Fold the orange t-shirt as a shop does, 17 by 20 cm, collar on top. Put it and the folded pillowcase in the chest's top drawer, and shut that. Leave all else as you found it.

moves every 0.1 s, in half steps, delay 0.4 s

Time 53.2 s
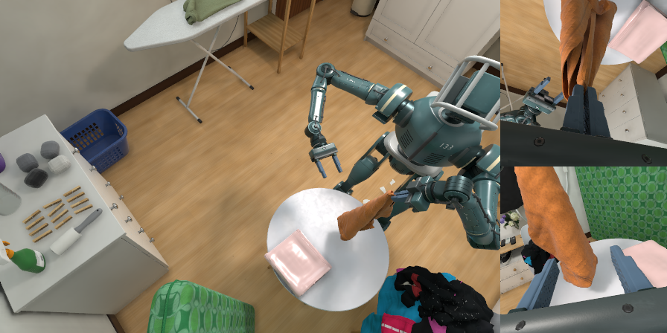C562 R597777384536521409407500463065e596752506 L633734342466590525441500419004e702736309

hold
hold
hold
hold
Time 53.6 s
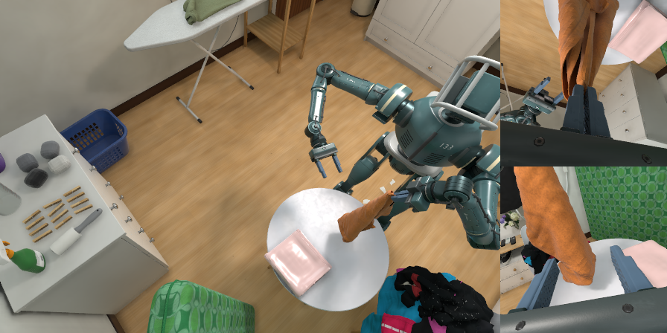C562 R597777384536521409407500463065e596752506 L633734342466590525441500419004e702736309

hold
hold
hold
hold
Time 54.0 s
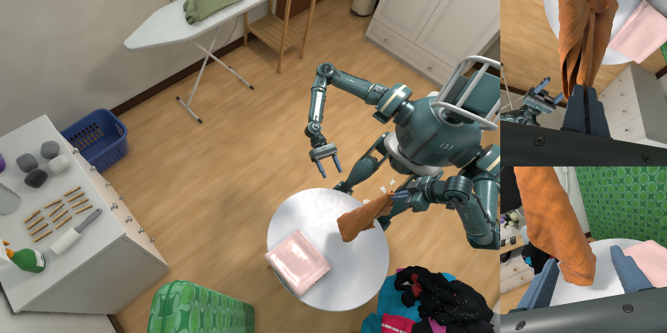C562 R597777384536521409407500463065e596752506 L633734342466590525441500419004e702736309

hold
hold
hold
R502500500498500500500 L500498500
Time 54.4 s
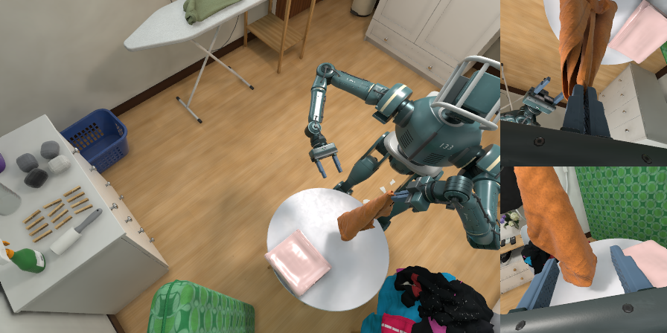C562 R597777384536521409407500463065e596752506 L633734342466590525441500419004e702736309

R508502497494502499500 L498494498500494502500
R513506492487506496496 L493488497501486504500e513486496
R520512487481510495500 L491480493503476506500e521472494
R528516485477514496497 L490474491503470508500e527468494
R532518485475514494500 L490472489504468510500e520472497
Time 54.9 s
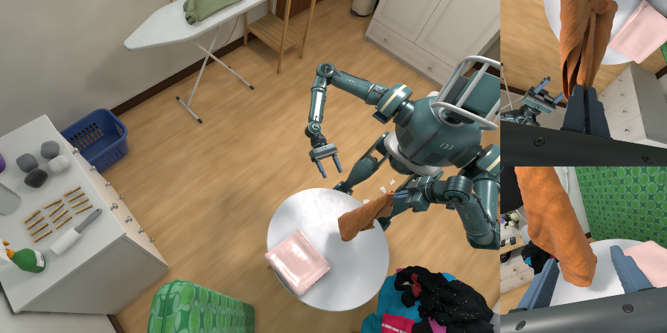C562 R597777384536521409407500463065e596752506 L633733342466590525441500419004e702736309

R532518483475514494496 L490472489504468510500
R530518483475514494500 L488472490504468510500
R530516485475516494497 L488472490504466510500
R530516485475516494500e525586492 L490472489502466510500
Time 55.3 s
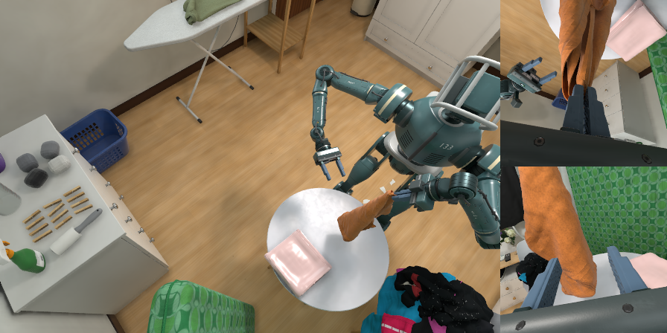C562 R602779381529506404404499471058e596755506 L631729340457588519457499410004e705731309

R530516485473514496500e543608491 L490472489502466510500
R528514483471514497500e565624487 L490474489502468510500
R525512480471516499495e582626481 L492476489501468508500
R524508476471516499500e588620469 L492478489499468508500
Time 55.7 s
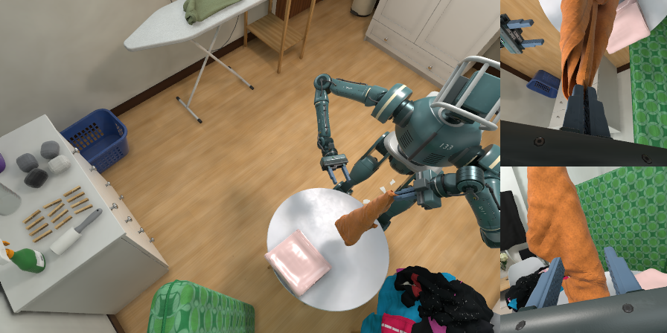C562 R607783378519489402402499481051e598767504 L629724339449585511477499403004e707727309

R524506474470516501500e590608457 L492478489497468509500
R524504472470516501500e591594449 L492480487497468507500
R524502472470516501497e592580440 L494480487499466506500
R526502471470516501500e591568437 L494480489499466506500
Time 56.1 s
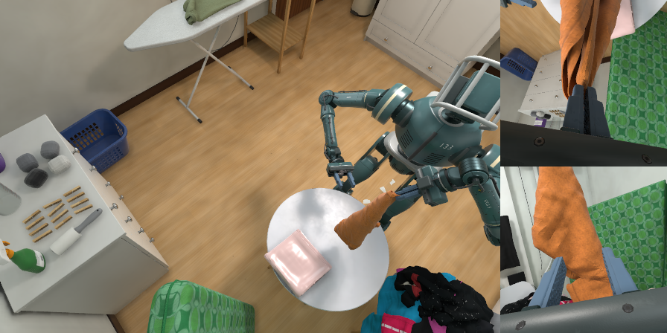C562 R613786374508469405400499492046e610791501 L627719336442582499501500400004e707723310

R524502472470514501500e590556431 L494480489497468507500
R526504473470514501500e589546427 L494480489497468507500
R524504474470514501497e585536423 L496482488497468507500e499470516
R521504478476512502500e570524434 L496484490499474506500e502472514
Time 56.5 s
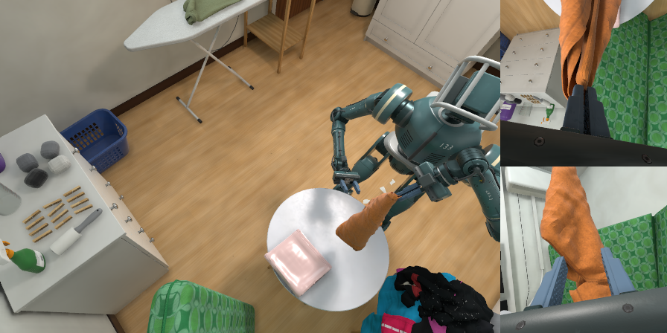C562 R619786368496447416400498506043e630812491 L625714333441578482528499404004e706719312

R516502485482508501500e549512452 L497486494499482504500
R509502492
R504500497498502500500 L498498500500498502500
hold
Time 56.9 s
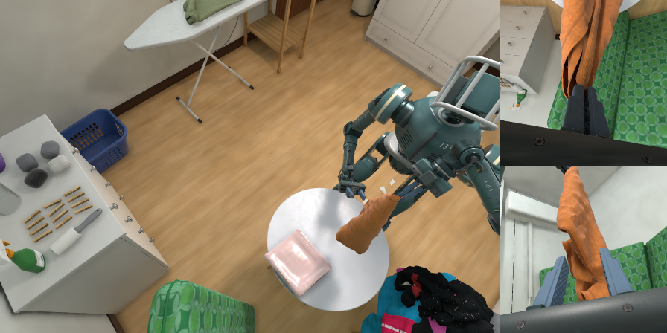C562 R624787362488429430401500517040e648822475 L624710331443575467550499413003e705713315

R500500500
hold
hold
hold
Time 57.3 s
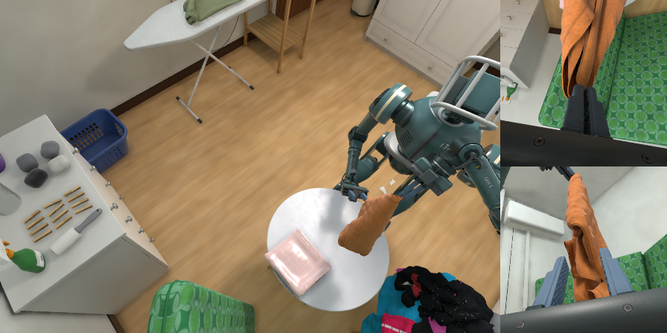C562 R626787361487425435402500520040e655823469 L623709331444574464555500416003e705711317

hold
hold
hold
hold
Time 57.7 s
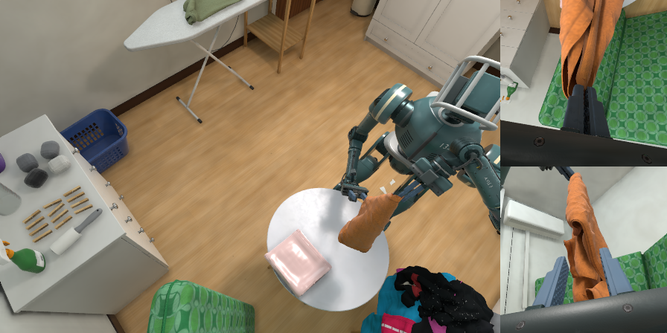C562 R626787361487426435402500520040e655823469 L623709330444574464555500416003e705711317

hold
hold
hold
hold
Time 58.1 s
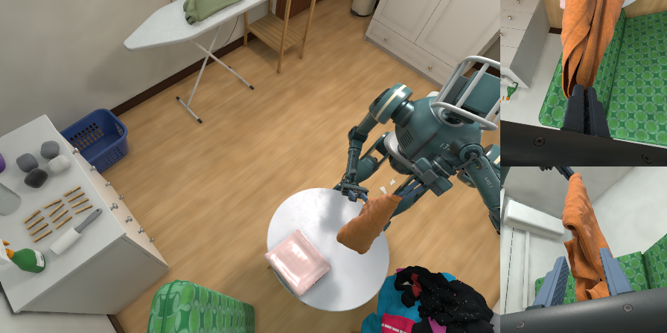C562 R626787361487426435402500520040e655823469 L623709330444574464555500416003e705711317

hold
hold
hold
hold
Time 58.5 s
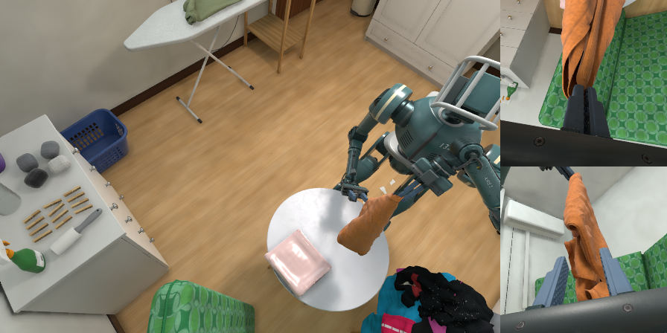C562 R626787361487426435402500520040e655823469 L623709330444574464555500416003e705711317

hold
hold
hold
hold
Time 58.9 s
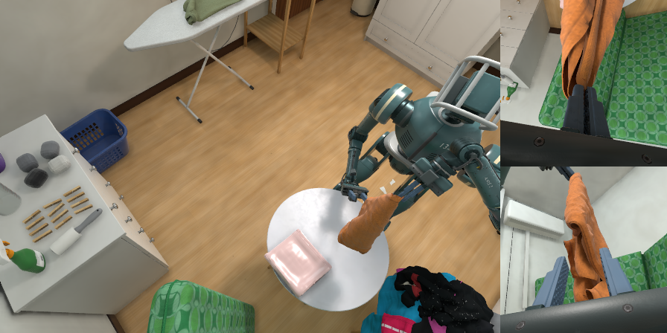C562 R626787361487426435402500520040e655823469 L623709330444574464555500416003e705711317

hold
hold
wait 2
R505492493500498498497
R512484488499494494495e514502486
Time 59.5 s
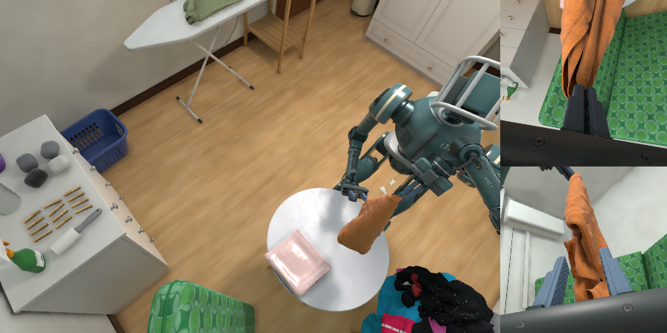C562 R626787361487426435402500520040e655823469 L623709330444574464555500416003e705711317

R521474478497490492500e521502478
R524468474496488490500e510502476
R523462470498490490500e493502479
R518462471499492492500e488500478
R507460468499494496500
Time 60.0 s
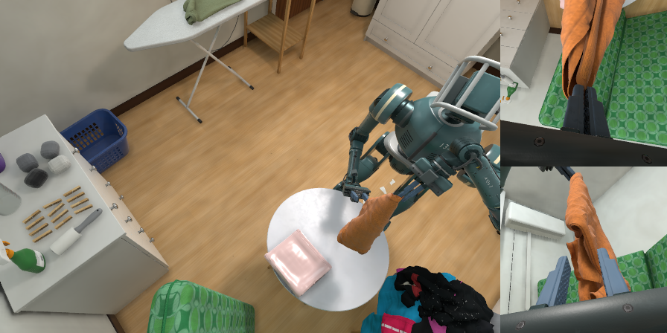C562 R627785359487426435402503517035e656824468 L623709330444574464555500416003e705711317

R497460468500498498497
R494466473500500500497
R495476481500500500500
R498488490
